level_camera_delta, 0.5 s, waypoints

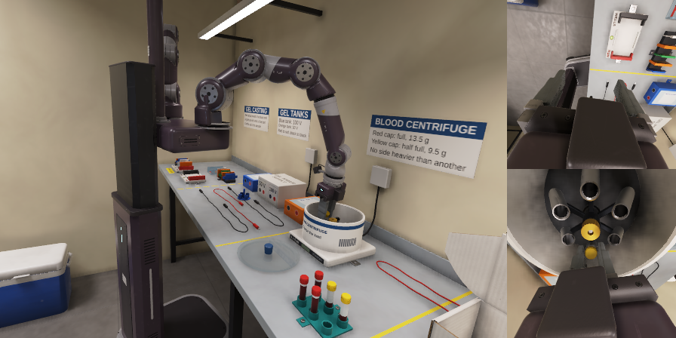R 270 361 902, -4 98 18, -82 7 -56, 24. L -439 168 1506, 0 100 -1, 93 0 36, 94. Base. Camera 464, 1 23 97, 100 -5 0

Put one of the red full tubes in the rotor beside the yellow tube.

R506450464500494497500 L500500500 B500500500
